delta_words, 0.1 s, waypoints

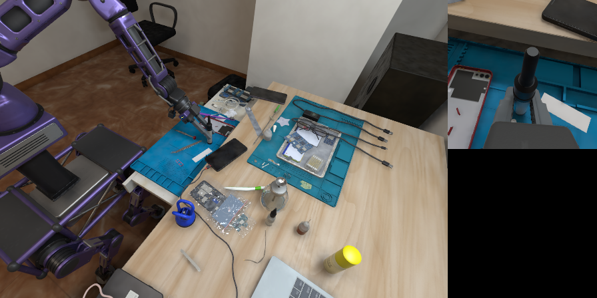R -39 617 593, 66 71 -27, -38 1 -92, 19. Camera 1343, 2 77 64, 100 -3 0

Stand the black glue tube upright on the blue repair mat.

R down 3 near 1 tipaway 0 close 10
